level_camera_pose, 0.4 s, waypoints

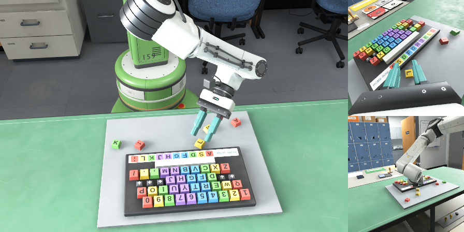R 77 661 567, -44 60 -67, -84 0 55, 33. Base. Camera 722, 0 72 70, 100 0 0
R519665392456560433416500555033 B500500500

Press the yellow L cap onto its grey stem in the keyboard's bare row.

R519667393456560434417500556033
